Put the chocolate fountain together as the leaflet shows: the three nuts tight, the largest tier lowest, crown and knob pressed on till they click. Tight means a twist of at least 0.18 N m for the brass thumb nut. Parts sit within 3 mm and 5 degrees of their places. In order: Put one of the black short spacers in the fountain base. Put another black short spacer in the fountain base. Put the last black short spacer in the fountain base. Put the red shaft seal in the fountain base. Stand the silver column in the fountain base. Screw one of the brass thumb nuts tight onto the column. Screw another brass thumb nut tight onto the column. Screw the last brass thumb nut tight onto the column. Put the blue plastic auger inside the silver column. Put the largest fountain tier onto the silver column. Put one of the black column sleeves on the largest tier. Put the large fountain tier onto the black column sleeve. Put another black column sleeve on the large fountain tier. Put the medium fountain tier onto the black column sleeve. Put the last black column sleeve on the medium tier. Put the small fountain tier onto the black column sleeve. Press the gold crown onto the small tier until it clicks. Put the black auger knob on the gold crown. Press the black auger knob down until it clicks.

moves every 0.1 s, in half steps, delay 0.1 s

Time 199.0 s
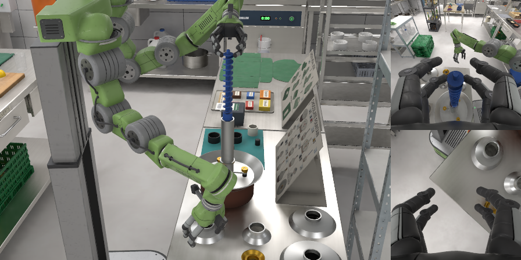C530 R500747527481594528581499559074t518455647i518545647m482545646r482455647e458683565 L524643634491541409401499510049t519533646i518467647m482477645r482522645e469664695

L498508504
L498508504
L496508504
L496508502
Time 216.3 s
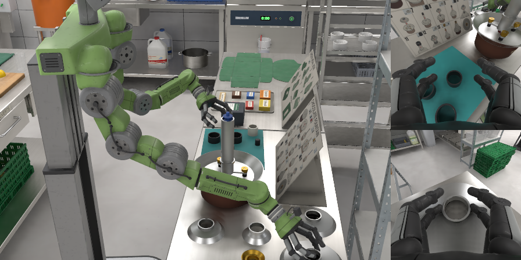C530 R588779539567548443435500424042t518471647i518529647m482534647r482466647e476719583 L522753718557550435425500434075t519546647i518455647m482455647r482545647e434722703

R498478500r500519495 L490516521500504500500
R498456502m500479495r500520495 L482532540500508500500
R495432506500500498500m500478494r500521495 L472546560500512500500
R486418519 L469554565502512500500
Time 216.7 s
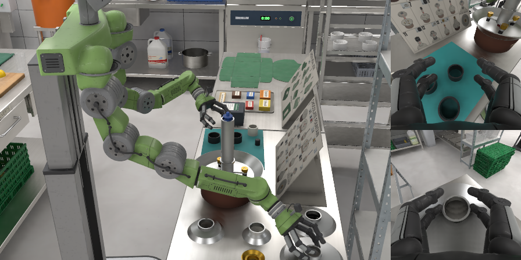C530 R588772539567549444436500424042t518471647i518529647m482534647r482466647e473717584 L519760726553550431421500439075t519546647i518455647m482455647r482545647e437721710

R477408532500498500500m500477494r500522494 L474552558502512500500
R472402539m500476493r500523494 L482546538502508500500
R470402543r500524494 L492540515
R467404545500498498500m500475493r500524493 L498528500
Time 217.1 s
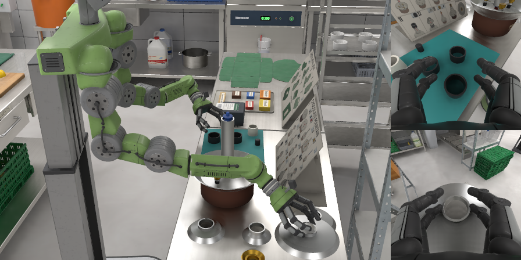C530 R582752548567549445436500423042t518471647i518529647m482533647r482466647e463713587 L515770735548549428417500444075t519546647i518455647m482455647r482545647e441722718

R465406547m500474493r500525493 L498510496502500500500
R465408549500500500500m500473492r500526492
R465408551500500500500r500527492
R462408555500498500500m500472492e478488516
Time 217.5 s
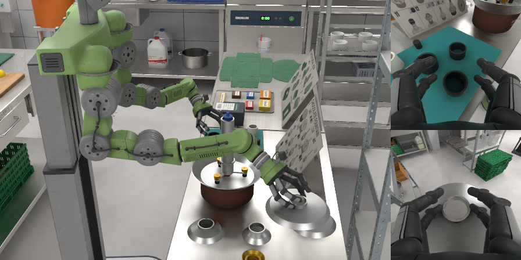C530 R575732558568549446438501422042t518471647i518529647m482533647r482466647e455708591 L515772734548550428417500444075t519546647i518455647m482455647r482545647e442722718

R462410557m500471491r500528491
R460412556r500529491
R458412556500498500500m500470490
R458416558r500530490
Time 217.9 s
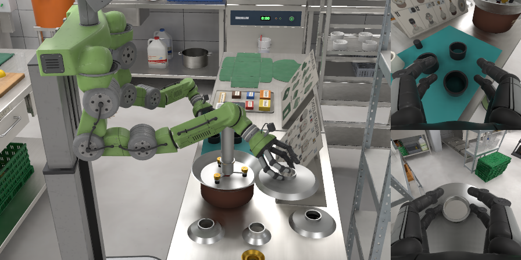C530 R567714571569549447439500421042t518471647i518529647m482533647r482467647e450705594 L515772735548550428417500444075t519546647i518455647m482455647r482545647e441723718

R458418560m500469490r500531490
R456420562500498502500m500468489
R453422564r500532489
R453424564502498500500m500467489
